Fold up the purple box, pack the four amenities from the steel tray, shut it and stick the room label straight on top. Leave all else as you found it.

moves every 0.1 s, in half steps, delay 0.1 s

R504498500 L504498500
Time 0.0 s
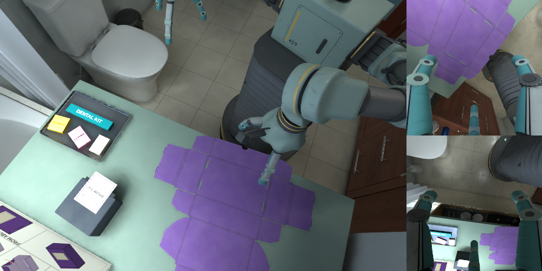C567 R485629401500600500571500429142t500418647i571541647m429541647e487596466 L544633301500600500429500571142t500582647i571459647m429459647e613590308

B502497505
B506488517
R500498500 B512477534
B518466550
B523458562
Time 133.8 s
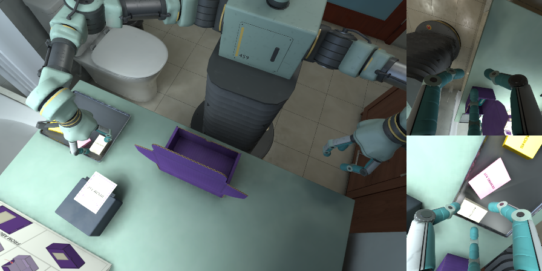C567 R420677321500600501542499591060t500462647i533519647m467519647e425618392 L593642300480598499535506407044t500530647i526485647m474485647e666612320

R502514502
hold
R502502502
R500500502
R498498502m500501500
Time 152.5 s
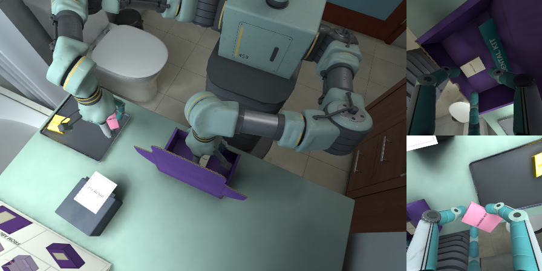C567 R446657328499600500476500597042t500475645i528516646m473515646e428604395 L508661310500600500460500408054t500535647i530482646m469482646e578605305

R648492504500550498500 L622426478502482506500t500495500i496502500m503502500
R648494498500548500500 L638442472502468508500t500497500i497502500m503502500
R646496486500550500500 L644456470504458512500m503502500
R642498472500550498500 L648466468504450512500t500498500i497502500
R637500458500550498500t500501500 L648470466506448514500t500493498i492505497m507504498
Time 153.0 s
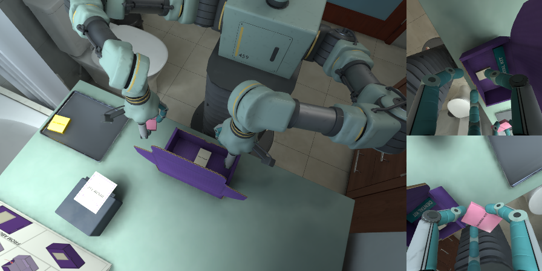C567 R474657326499600500509500600042t500475645i528516646m473515646e434603384 L532650304494600501479500402045t500530646i526485646m473484646e606601302

R633502446500550498500 L648472466506446514500t500499500i498501500m501501500
R629502436500550498500 L648472466506448514500t500502501i502499501m500500501
R625506430500542500500 L648472468504448514500t500504501
R617514428500530500500 L648472468504448514500
R593518441 L622476474504456512500
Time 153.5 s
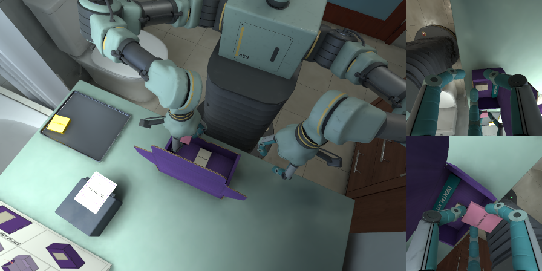C567 R496658315500600500537500593042t500475645i528516646m473515646e450603364 L558645298485599501510502401043t500530647i525486647m474485647e637605306

R559514463 L580482485502470508500
R528506484
Ri477496491 L508494502
R498498502498500498500 L498496504500498498500
hold
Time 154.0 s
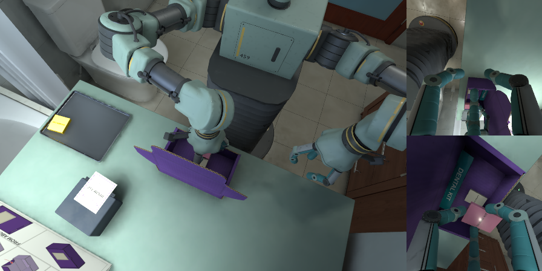C567 R506660309500600500541500591042t500475645i528516646m473515646e456604358 L570643295480598499527505404044t500530647i526485647m474485647e647607309

hold
R494520488496500502500
R488546478490500504500
R484572476488500506500
R488584484486500506500
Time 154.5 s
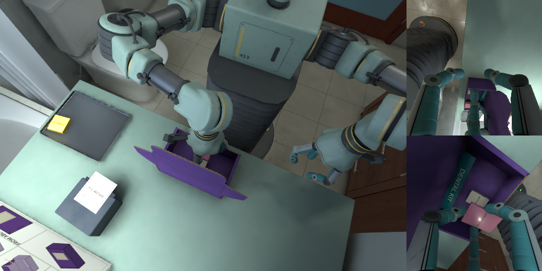C567 R505664306499600498541503591042t500475645i528516646m473515646e455608357 L571643295481598499527505404044t500530647i526485647m474485647e647607309

R494572494
R498554498
R498534502496500500500
R498520502i483497494m517497494
R498512502t500501500i494499499m506499499
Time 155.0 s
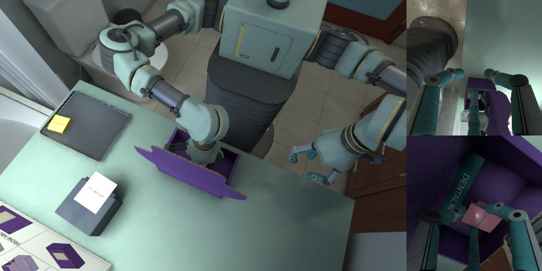C567 R504676304496600492541508591042t500475645i528516646m473515646e453614356 L571643295481598499527505404044t500530647i526485647m474485647e647607309

Rt500499500i501500500m499500500
Rt500498500i501501500m499501500
Rt500496500i502502500m498502500
Rt500495500i503502500m497503500
Rt500491501i505504500m495504500
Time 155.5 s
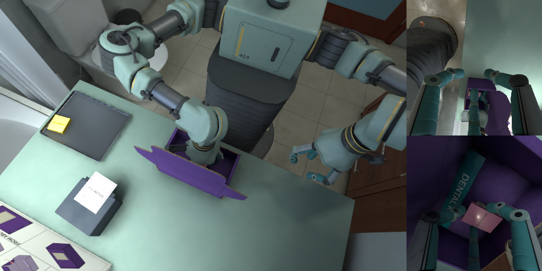C567 R504677304497600492541509591049t500472645i531517646m470516646e453615356 L571643295481598499527505404044t500530647i526485647m474485647e647607309

Rt500492501i504503500m497503500
Rt500494501i500501500m499501500
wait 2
Rt500499500
R500494504t500499500
R500484504t500498500
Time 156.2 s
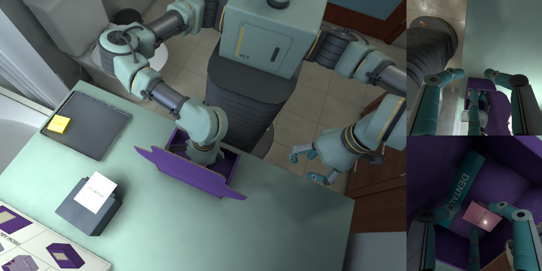C567 R504677304497600492541509591060t500463647i533519646m467519646e453615356 L571643295481598499527505404044t500530647i526485647m474485647e647607309

R500468506
R502446512t500499500
R504426518t500501500
R506412522t500501500
R500410528t500496500i504502500m496502500
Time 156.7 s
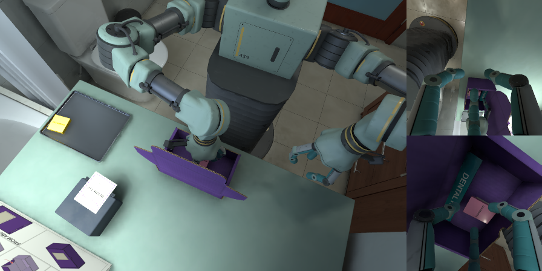C567 R505666307497600492541509591060t500462647i533519646m467519646e454609358 L571643295481598499527505404044t500530647i526485647m474485647e647607309

R467430540t500492500i508504500m493504500
R427454557500498500500m493504500
R393474572502486500500
R375482578502470500500i502501500
R369486578504452502500t500499500
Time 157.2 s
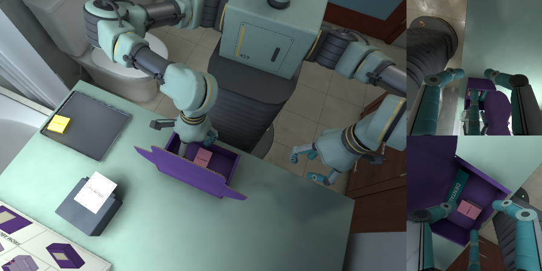C567 R489658318497600492533508594076t500454647i540523646m460523646e443603370 L570643295481598499527505404044t500530647i526485647m474485647e647607309

R367488572504440502500
R365492562504432502500
R363494554504428502500
R359498542504426502500
R354500532504426502500
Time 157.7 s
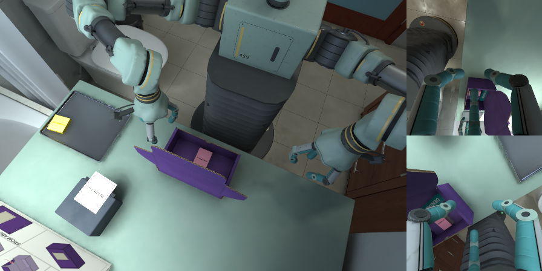C567 R466657328499600493493507600077t500454647i540523646m460523646e429604391 L570643295481598499527505404044t500530647i526485647m474485647e647607309

R352502524504426504500
R352502520504426504500
R352502518504426504500
R352504518504426502500
R352504518504426502500
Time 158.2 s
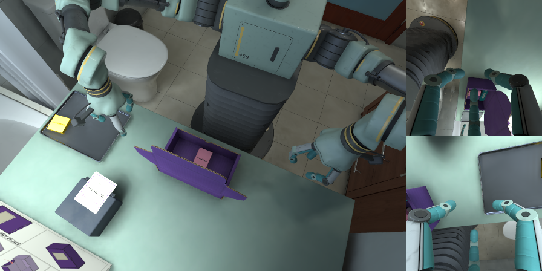C567 R437658332501600496447504585077t500454647i540523646m460523646e424606403 L570643295481598499527505404044t500530647i526485647m474485647e647607309

R352504518502426502500
R352504518502426504500
R352504520502426504500
R354510520502426504500
R358520520504430504500
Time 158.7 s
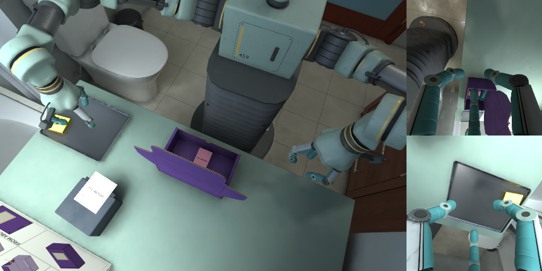C567 R408659335501600499413502550077t500454647i540523646m460523646e424606404 L570643295481598499527505404044t500530647i526485647m474485647e647607309

R372546522502446504500
R394568522502464504500
R430562517
R462540513
hold
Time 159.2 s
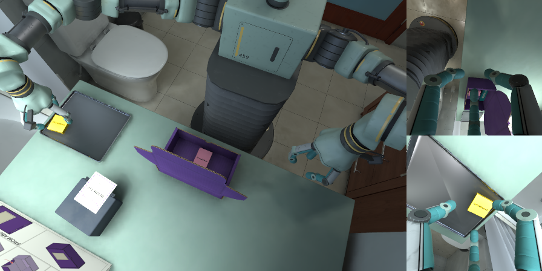C567 R388670338500600500404500527077t500454647i540523646m460523646e423612400 L570643295481598499527505404044t500530647i526485647m474485647e647607309

hold
hold
hold
R498526502
R496554502500498500500
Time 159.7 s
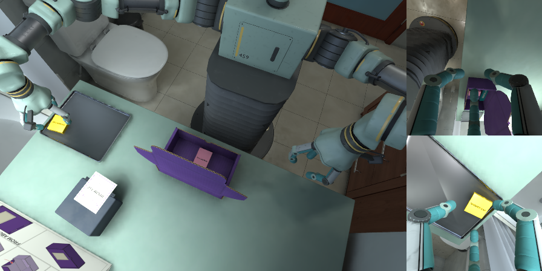C567 R388671338500600500404500527077t500454647i540523646m460523646e423613400 L570643295481598499527505404044t500530647i526485647m474485647e647607309

R496566504
R498558502
R500538502
R502522502
hold
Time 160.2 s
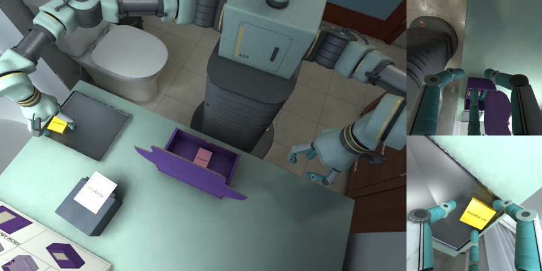C567 R387681338500600500403500526077t500454647i540523646m460523646e421618401 L570643295481598499527505404044t500530647i526485647m474485647e647607309

hold
hold
Rt500504500i496498500m504498500
Rt500505500
Rt500505500i496498500m504497500
Rt500505500i496498500m504497500
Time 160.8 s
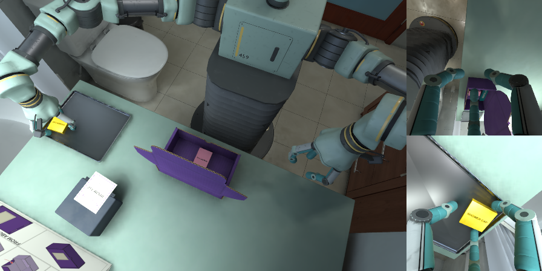C567 R387682338500600500403500526068t500458647i537521646m464521647e421619401 L570643295481598499527505404044t500530647i526485647m474485647e647607309

Rt500505500i496498500m504497500
Rt500505500i496498500m504498500
Rt500505500i499500500m501500500
Rt500505500i501500500m500501500
Rt500505500
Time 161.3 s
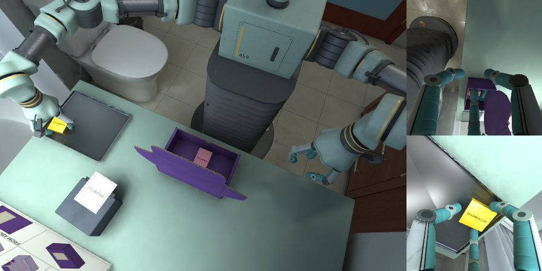C567 R387682338500600500403500526060t500466647i535520646m465519647e421619401 L570643295481598499527505404044t500530647i526485647m474485647e647607309

Rt500505500
Rt500505500
Rt500505500
Rt500505500
Rt500505500
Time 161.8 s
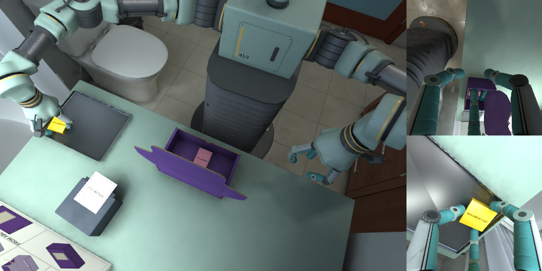C567 R387682338500600500403500526056t500473647i536520646m465520647e421619401 L570643295481598499527505404044t500530647i526485647m474485647e647607309

Rt500505500
Rt500505500
Rt500505500
Rt500505500
Rt500505500
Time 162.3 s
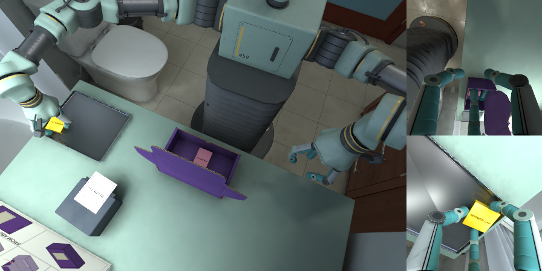C567 R387682338500600500403500526051t500481647i536520646m465520647e421619401 L570643295481598499527505404044t500530647i526485647m474485647e647607309

Rt500503498i495498499m505497499
Rt500508496i488493497m512493497
Rt500513493i481489494m519489494
Rt500513493i481489494m519489493
hold
